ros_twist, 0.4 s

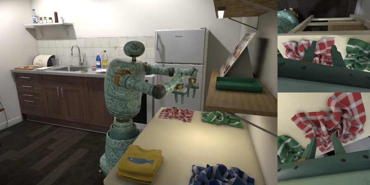R 502 -45 888, 4 13 -99, -94 34 1, 40. L 574 160 878, -5 -12 -99, 95 -32 -1, 39. Base. Camera 656 -1557 1392, -29 92 -27, 95 30 -2

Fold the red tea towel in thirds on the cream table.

right_twist: {linear: {x: 0.105, y: -0.091, z: -0.075}, angular: {x: -0.17, y: 0.03, z: 0.38}}
right_gripper: {position: 0.040}
left_twist: {linear: {x: 0.038, y: -0.059, z: -0.067}, angular: {x: 0.17, y: -0.05, z: 0.33}}
left_gripper: {position: 0.039}
cmd_vel: {linear: {x: 0.000, y: 0.000}, angular: {z: 0.000}}
